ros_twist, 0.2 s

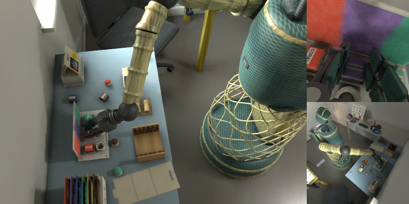R 952 147 52, 83 -5 -56, -6 -100 0, 34. Camera 763 769 1240, -9 -51 -85, -98 18 -1

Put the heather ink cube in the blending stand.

twist: {linear: {x: 0.000, y: 0.000, z: 0.000}, angular: {x: 0.00, y: 0.00, z: 0.00}}
gripper: {position: 0.044}
